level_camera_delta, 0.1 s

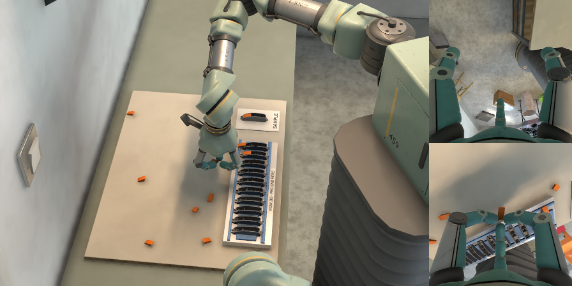R 0 1232 1144, 1 99 14, 89 -7 45, 10, tips 0 -13 133, 11 8 133, -10 6 131. L 49 1007 497, 0 100 0, -31 0 95, 142, tips 0 82 147, 71 -41 147, -71 -41 147. Base. Camera 2113, -1 71 70, 100 1 0

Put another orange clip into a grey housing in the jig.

R557502519504455491497t500502499i498498498m500500500 L500500500500500500500 B500500500
